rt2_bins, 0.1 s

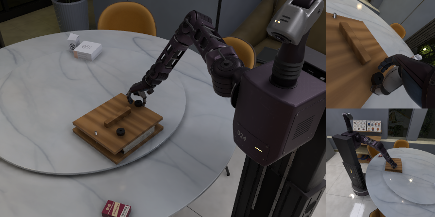R 109 -631 92, 0 0 -100, 57 -82 0, 45, tips 12 11 104, 20 68 105, 6 68 105, -8 34 55, -18 32 50. Base. Camera 690 395 1020, -45 -63 -63, -83 56 2

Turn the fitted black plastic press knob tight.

0 127 128 128 128 128 169 115 128 128 128 128 128 128 128 128 128 128 128 128 128 128 128 128 128 128
